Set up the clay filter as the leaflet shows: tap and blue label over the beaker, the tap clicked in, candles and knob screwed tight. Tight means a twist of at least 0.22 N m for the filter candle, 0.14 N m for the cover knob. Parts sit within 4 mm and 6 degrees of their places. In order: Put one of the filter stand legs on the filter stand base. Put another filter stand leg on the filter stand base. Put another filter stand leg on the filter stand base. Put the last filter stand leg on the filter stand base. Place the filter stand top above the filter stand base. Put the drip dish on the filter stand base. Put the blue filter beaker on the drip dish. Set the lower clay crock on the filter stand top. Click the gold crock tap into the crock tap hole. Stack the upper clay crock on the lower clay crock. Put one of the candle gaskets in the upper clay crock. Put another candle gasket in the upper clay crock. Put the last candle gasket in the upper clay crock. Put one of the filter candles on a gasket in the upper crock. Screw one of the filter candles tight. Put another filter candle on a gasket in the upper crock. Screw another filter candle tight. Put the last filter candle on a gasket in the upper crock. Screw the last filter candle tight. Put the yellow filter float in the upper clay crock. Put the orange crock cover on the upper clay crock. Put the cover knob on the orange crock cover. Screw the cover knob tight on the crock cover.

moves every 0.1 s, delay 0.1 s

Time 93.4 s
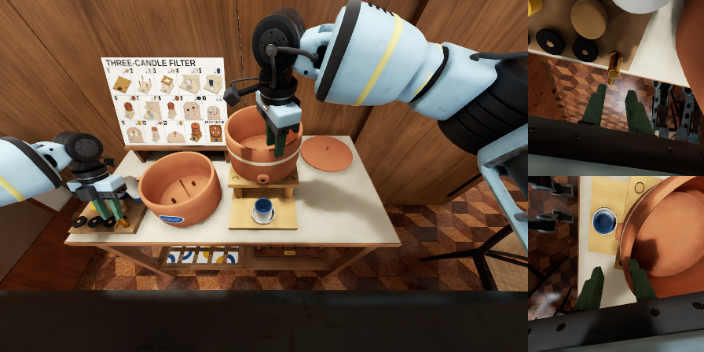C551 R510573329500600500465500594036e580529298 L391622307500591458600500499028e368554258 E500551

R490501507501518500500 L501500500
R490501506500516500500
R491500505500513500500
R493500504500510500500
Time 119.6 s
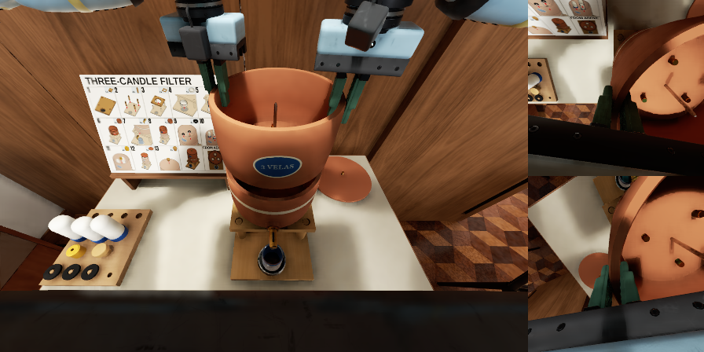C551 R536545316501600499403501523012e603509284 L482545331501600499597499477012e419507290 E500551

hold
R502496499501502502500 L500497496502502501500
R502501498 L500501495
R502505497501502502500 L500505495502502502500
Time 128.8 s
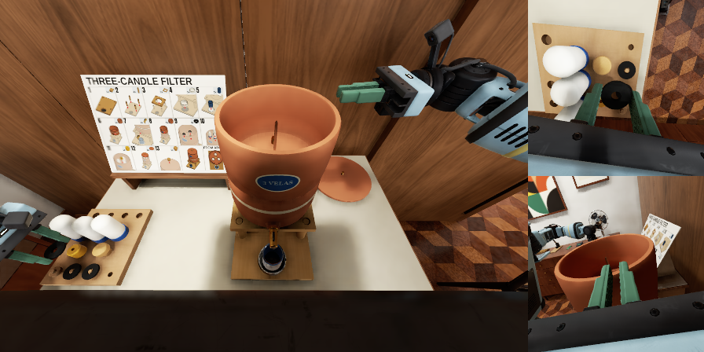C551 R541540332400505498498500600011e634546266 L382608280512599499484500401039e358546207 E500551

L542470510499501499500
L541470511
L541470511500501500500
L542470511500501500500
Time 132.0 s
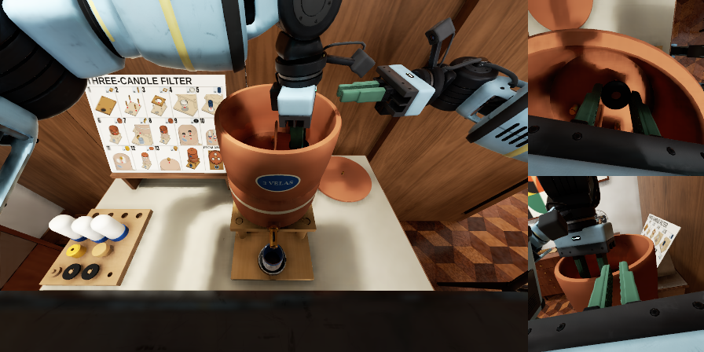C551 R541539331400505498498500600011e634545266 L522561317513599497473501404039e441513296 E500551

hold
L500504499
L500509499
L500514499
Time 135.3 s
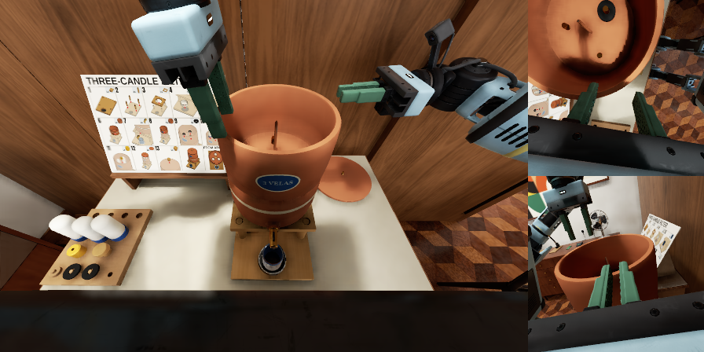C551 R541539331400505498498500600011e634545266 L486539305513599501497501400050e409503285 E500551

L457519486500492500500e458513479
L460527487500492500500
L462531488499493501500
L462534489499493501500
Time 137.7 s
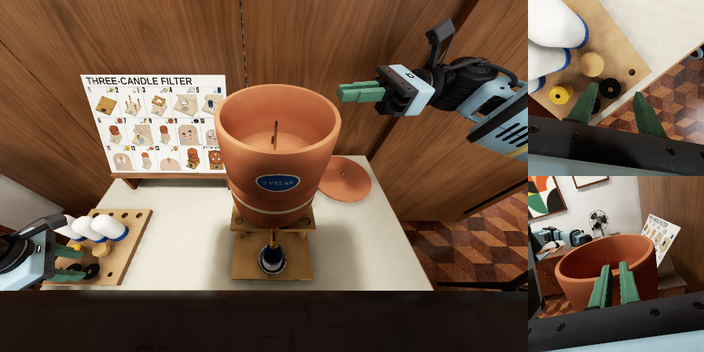C551 R541539332400505498498500600011e634545266 L386625274510599507559500419050e359548200 E500551

hold
hold
hold
L500500501
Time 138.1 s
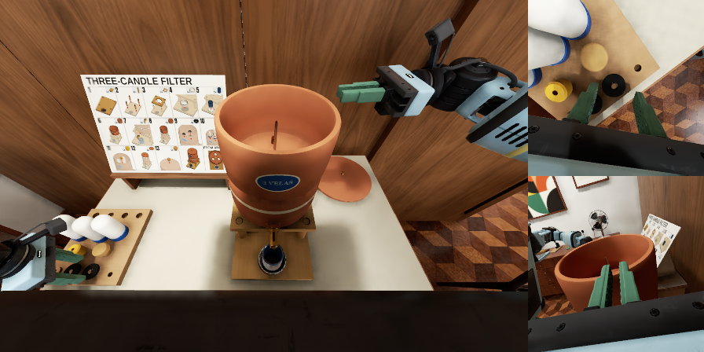C551 R541539332400505498498500600011e634545266 L384627273510599507560500420050e359548199 E500551

L499504501
L499511501
L499517501
L499520501
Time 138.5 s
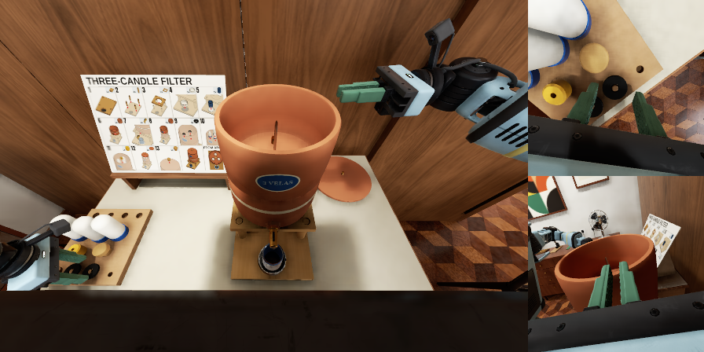C551 R541539332400505498498500600011e634545266 L384631274510599507560500420050e359547201 E500551

L500517500
L500511500
L500506500
hold
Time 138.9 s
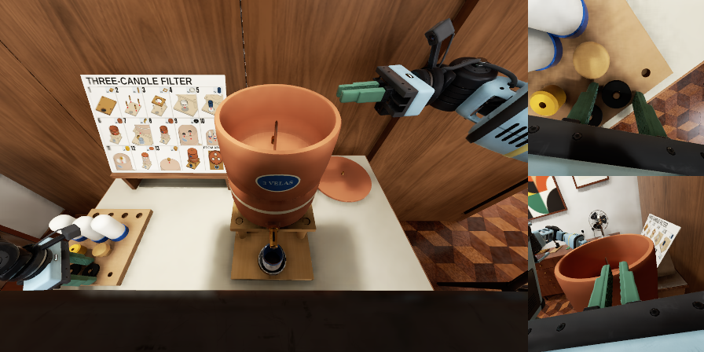C551 R541539332400505498498500600011e634545266 L384637274510599507560500420050e358547204 E500551

hold
L500500500500500500478
hold
hold
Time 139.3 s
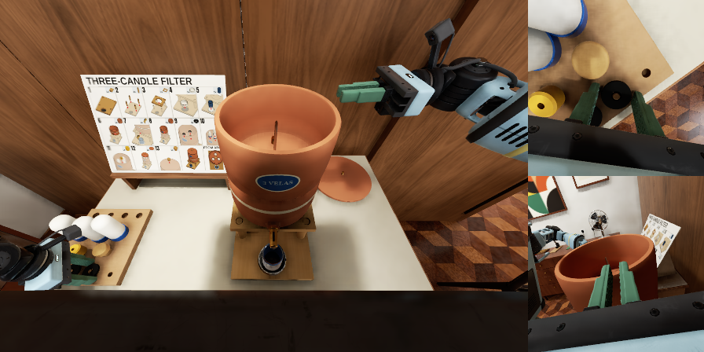C551 R541539332400505498498500600011e634545266 L384638274510599507560500420040e358547205 E500551

hold
L500498500
L500491500
L501482501e501502489
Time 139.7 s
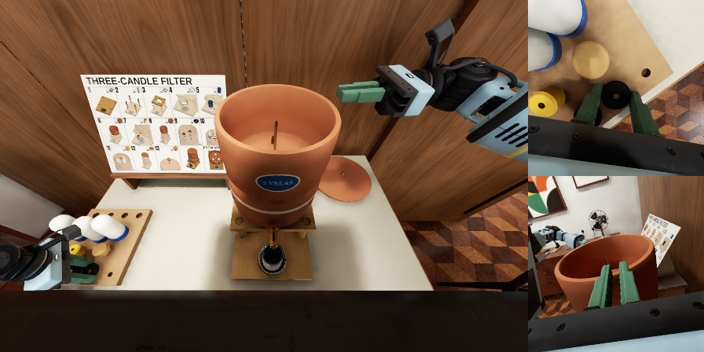C551 R541539332400505498498500600011e634545266 L384637274510599507560500420039e358547205 E500551

L504472502500499500500e503504488
L510464505500498500500e501503492
L520461510500497500500
L528463514500496500500
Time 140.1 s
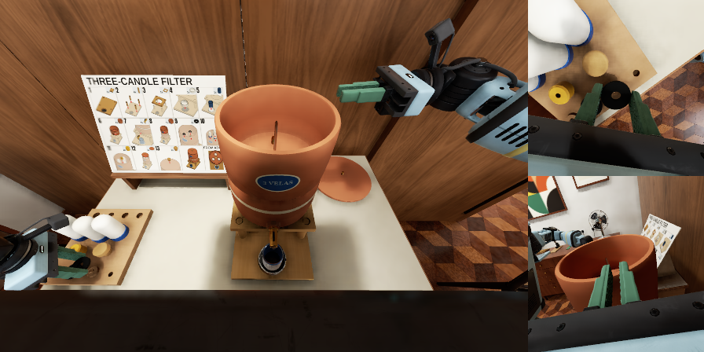C551 R541540332400505498498500600011e634545266 L388621277510599508562500422039e359548201 E500551

L533464516500496500500
L535465517499495500500
L536465518499495499500
L536465518500495499500
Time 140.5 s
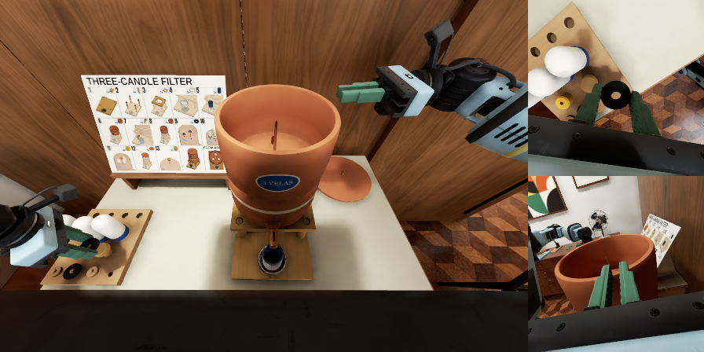C551 R541540332400505498498500600011e634545266 L404605284509599508568500427039e357545215 E500551

L536465518500495499500
L536466518500495500500
L536466518500495500500
L536466518500495499500
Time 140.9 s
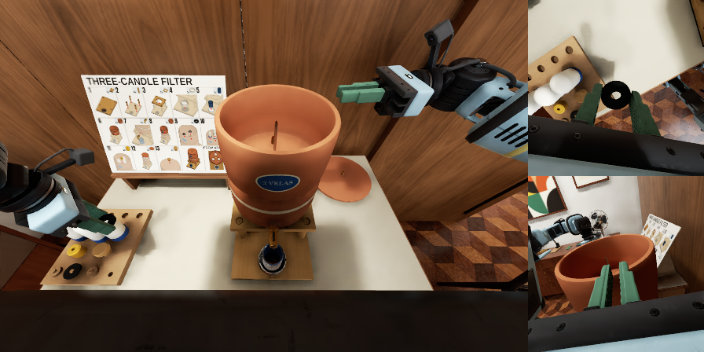C551 R541540332400505498498500600011e634545266 L418592291508599509573501432039e358541229 E500551

Re500501500 L535465518500494499500e514476545
L536465518500494500500
L536465518500495500500
L536466518500495499500
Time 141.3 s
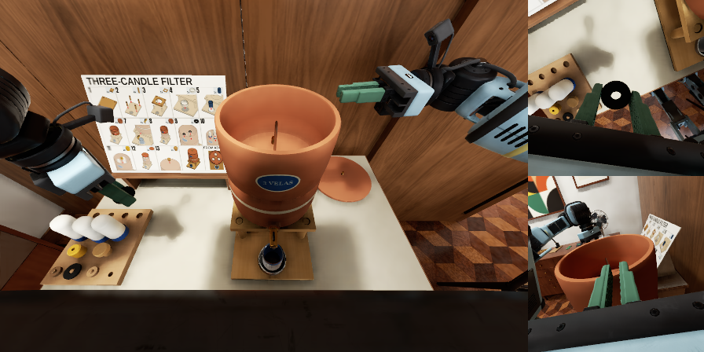C551 R541539332400505498498500600011e634546266 L436574300507599510579500439039e367529254 E500551

L535465518500495499500
L535465517500495500500e528471531
L536465518500495500500
L536465518500495500500
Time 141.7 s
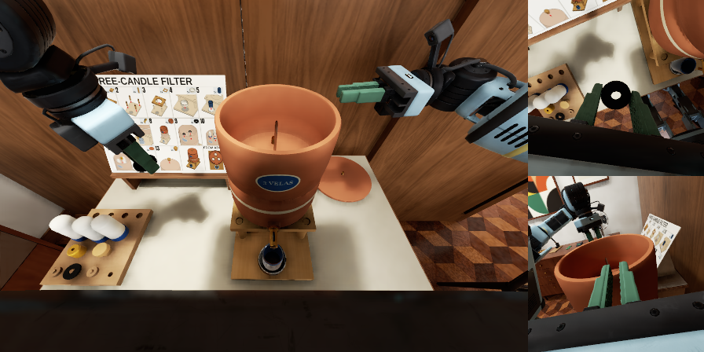C551 R541539332400505498498500600011e634545266 L450560307507599511583500445039e376520265 E500551

L536466518500495500500
L536467518501495500500
L537471519501494499500e538477518
L539476520500494499500e541479517
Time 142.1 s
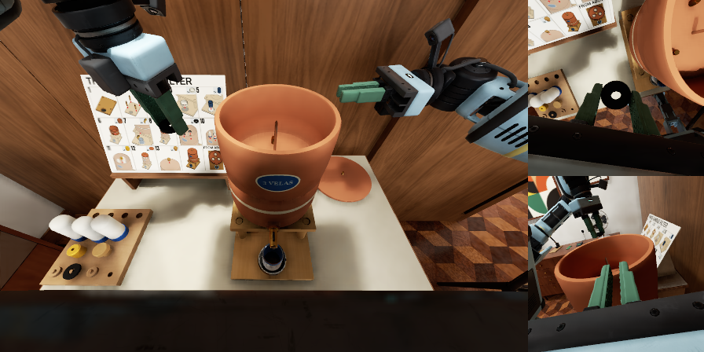C551 R541539332400505498498500600011e634545266 L466545315506599511587500452039e392509277 E500551

L542485522500494500500e543485518
L545494523501493500500e546489518
L546501523501493500500
L545505523501494500500
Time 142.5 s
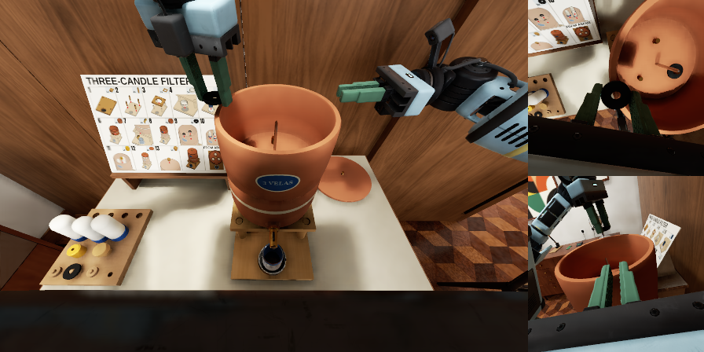C551 R541539332400505498498500600011e634545266 L485539324505599512592500461039e412501285 E500551

L541515521501494499500
L536525518501495499500
L529535516500496500500e528514511
L525540514500496500500e523516510
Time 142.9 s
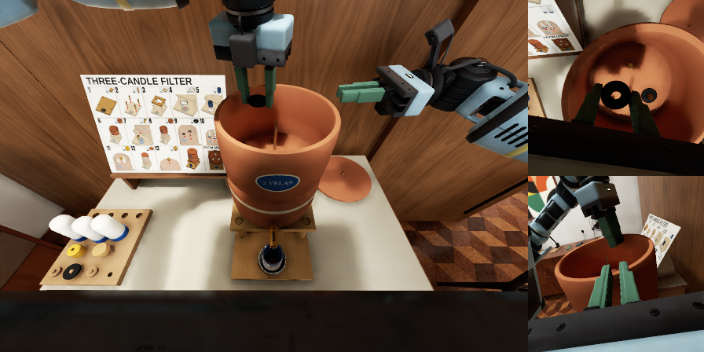C551 R541539332400505498498500600011e634545266 L502547333504599512595500469039e431503291 E500551

L519536511501497499500e516516509
L514526507501498499500
L506515503
hold
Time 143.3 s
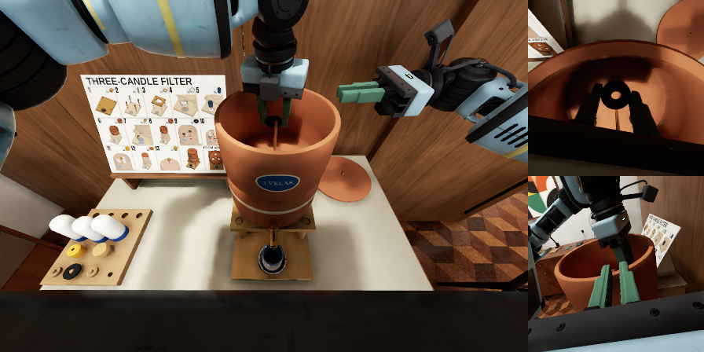C551 R541540332400505498498500600011e634546266 L510561337504599513596500473039e439510295 E500551

hold
L500500500
L500501500
L500505500
L499509500
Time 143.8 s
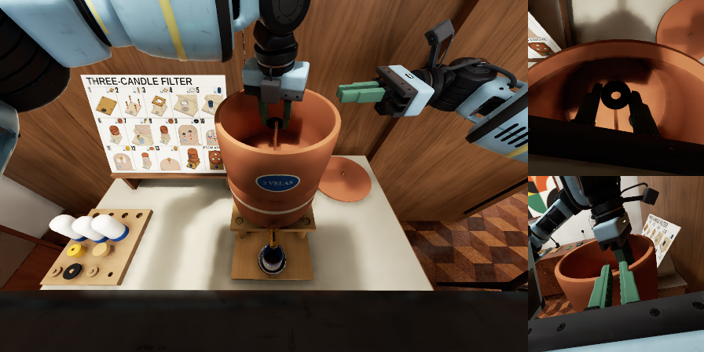C551 R541539332400505498498500600011e634546266 L510561337504599513596500473039e439511295 E500551

L499514500
L499516500
L500516500
L500515500
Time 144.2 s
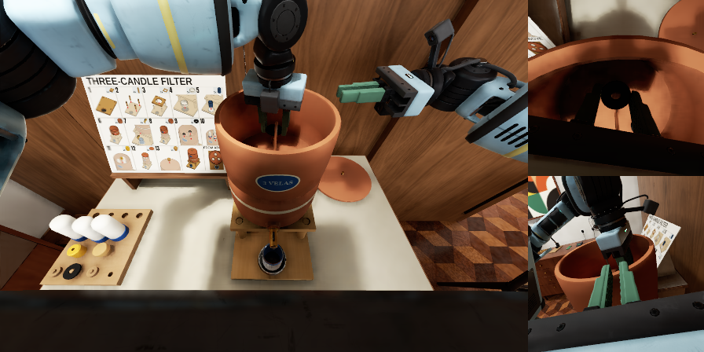C551 R541539332400505498498500600011e634546266 L510567337504599513596500473039e438513296 E500551

L500514500
L500512500
L500510500e501500500
L500507500e501499500
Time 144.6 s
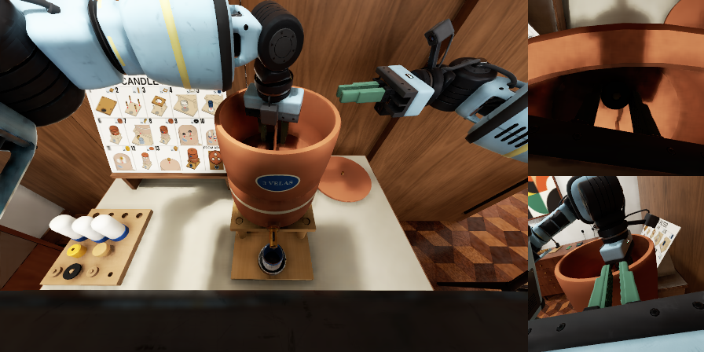C551 R541539332400505498498500600011e634546266 L510573337504599513596500473039e438516297 E500551

L500503499
hold
hold
hold
